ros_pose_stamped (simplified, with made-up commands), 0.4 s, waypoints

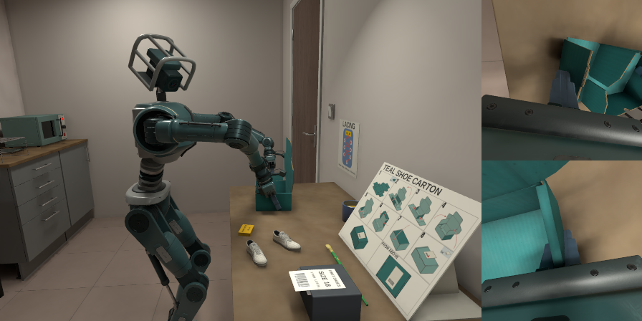R 512 -112 23, 41 -3 -91, -10 -100 -1, 9. L 543 204 49, 6 -46 -88, -13 -88 45, 0. Base. Camera 296 -1334 507, 5 97 -22, 100 -6 -3
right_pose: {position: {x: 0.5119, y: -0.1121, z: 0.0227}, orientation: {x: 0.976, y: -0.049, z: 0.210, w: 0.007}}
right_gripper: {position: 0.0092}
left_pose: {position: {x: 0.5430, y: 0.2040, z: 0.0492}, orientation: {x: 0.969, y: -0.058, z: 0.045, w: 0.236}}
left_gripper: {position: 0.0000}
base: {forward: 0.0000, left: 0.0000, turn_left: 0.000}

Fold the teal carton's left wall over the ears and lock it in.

right_pose: {position: {x: 0.5114, y: -0.1132, z: 0.0135}, orientation: {x: 0.974, y: -0.052, z: 0.219, w: 0.007}}
right_gripper: {position: 0.0000}
left_pose: {position: {x: 0.5433, y: 0.1981, z: 0.0208}, orientation: {x: 0.988, y: -0.051, z: 0.028, w: 0.146}}
left_gripper: {position: 0.0011}
